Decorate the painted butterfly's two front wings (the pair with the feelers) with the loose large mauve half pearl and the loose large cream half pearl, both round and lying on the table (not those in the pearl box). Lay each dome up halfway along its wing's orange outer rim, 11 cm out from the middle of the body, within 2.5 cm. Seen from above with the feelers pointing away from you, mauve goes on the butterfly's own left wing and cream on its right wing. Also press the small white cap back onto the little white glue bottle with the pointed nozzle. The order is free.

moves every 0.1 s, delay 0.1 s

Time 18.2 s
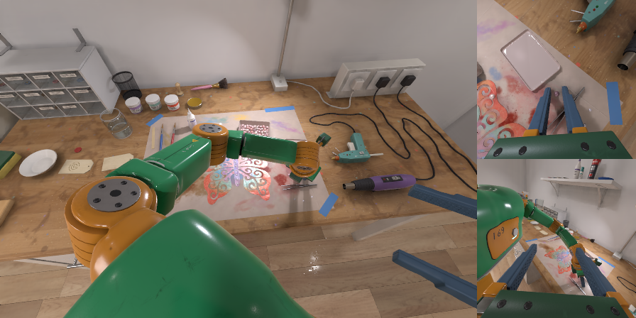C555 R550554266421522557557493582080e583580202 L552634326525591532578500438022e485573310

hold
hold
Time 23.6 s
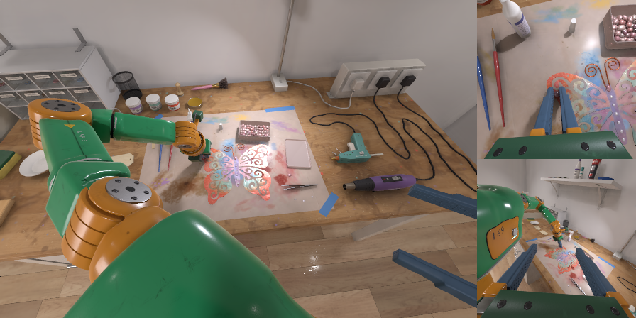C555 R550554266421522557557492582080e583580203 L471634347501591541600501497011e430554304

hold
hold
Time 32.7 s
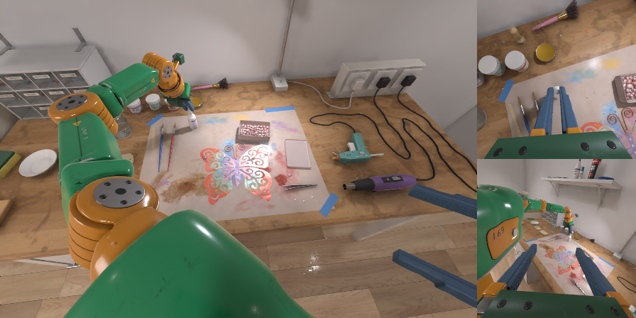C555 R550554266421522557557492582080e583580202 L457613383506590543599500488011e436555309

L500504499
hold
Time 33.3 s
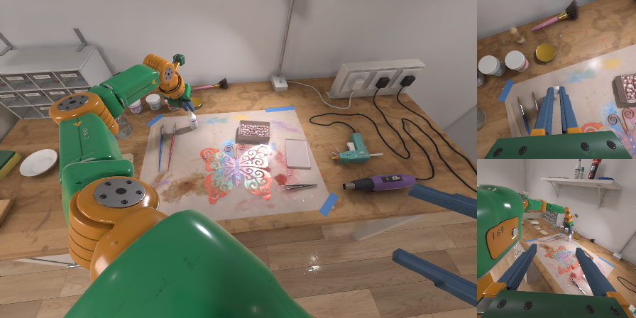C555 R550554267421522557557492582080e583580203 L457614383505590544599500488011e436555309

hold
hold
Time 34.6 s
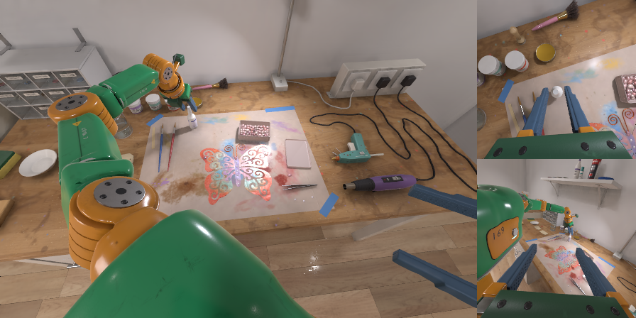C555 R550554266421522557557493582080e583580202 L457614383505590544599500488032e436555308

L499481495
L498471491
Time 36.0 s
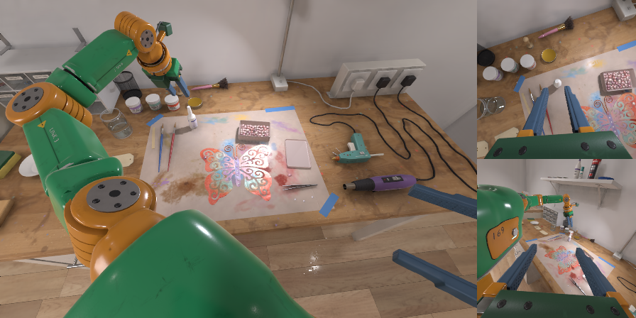C555 R550554266421522557557493582080e583580202 L456592375506590543599500487032e430548304

hold
hold
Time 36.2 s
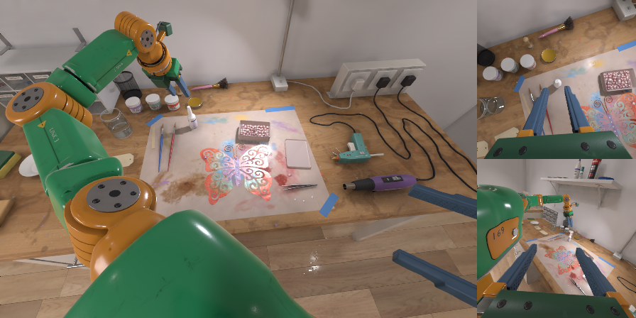C555 R550554266421522557557493582080e583580202 L456592375506590543599500487032e430548304

hold
hold
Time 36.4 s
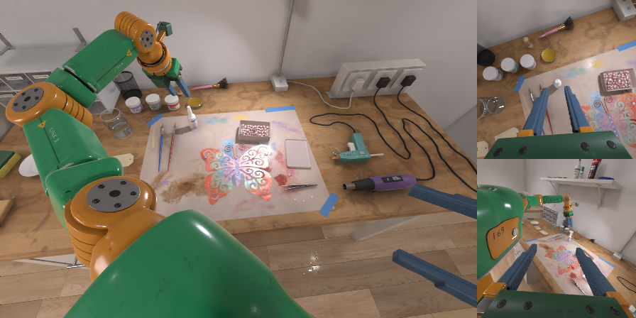C555 R550554266421522557557493582080e583580202 L456592375506590543599500487032e430548304

done
